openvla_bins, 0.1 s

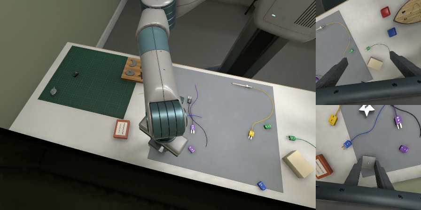R 10 138 542, -2 42 91, 81 54 -23, 36. L 529 42 426, -3 42 91, 88 45 -18, 128. Base. Camera 1359, 3 -42 -91

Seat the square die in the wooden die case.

128 128 128 128 128 128 72 128 128 128 128 128 128 255 128 128 128
